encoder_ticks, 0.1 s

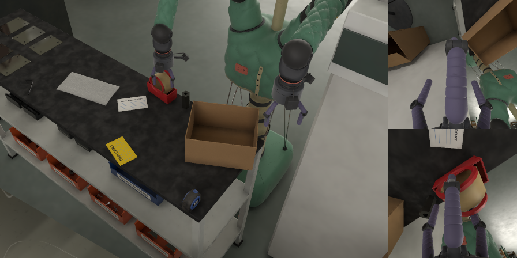R joints 6 17 35 89 -31 42 24, 505 -235 95, 0 0 -100, -11 -99 0, 76. L joints 6 39 -7 60 -20 85 7, 631 345 352, 0 0 -100, 20 -98 0, 102. Torso joints 345. Camera 1441 617 1223, -53 -39 -75, -60 80 1
2115,2239,2442,3062,1697,2522,2323,76,2118,2496,1972,2730,1822,3019,2124,102,345

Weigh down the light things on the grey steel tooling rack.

2099,2208,2422,3072,1719,2561,2308,36,2118,2495,1973,2731,1822,3019,2125,102,346
